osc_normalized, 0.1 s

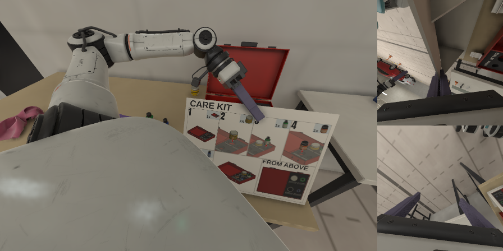R 427 -330 230, 35 0 -94, -1 100 0, 128. L 446 233 239, 29 -74 -61, 58 64 -50, 3. Base. Head 59 45. Camera 112 70 504, 36 61 -70, 86 -51 0

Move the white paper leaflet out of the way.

[0.000, 0.000, 0.000, 0.000, 0.000, 0.000, -1.00, -0.001, -0.001, 0.038, 0.000, 0.000, 0.000, 1.00, 0.000, 0.000, 0.000, 0.000, 0.000]
